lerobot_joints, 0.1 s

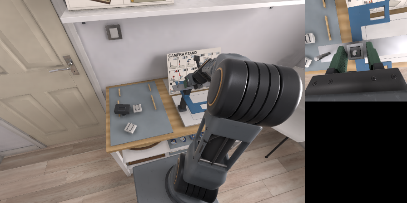R joints 31 6 120 33 30 -56, 474 -187 262, 54 -1 -84, 0 -100 1, 43. Torso joints 494. Base. Head -15 50. Camera 15 146 738, 62 -17 -77, -26 -97 0
{"j1.pos": 30.8, "j2.pos": 5.8, "j3.pos": 119.6, "j4.pos": 33.1, "j5.pos": 29.6, "j6.pos": -56.1, "grip.pos": 46, "t1.pos": 493.9, "forward.pos": 0.0, "left.pos": 0.0, "turn_left.pos": 0.0, "pan.pos": -14.9, "tilt.pos": 49.9}

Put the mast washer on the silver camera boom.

{"j1.pos": 30.9, "j2.pos": 4.1, "j3.pos": 118.6, "j4.pos": 29.4, "j5.pos": 32.4, "j6.pos": -52.4, "grip.pos": 46, "t1.pos": 494.0, "forward.pos": 0.1, "left.pos": 0.0, "turn_left.pos": 0.0, "pan.pos": -14.9, "tilt.pos": 49.9}
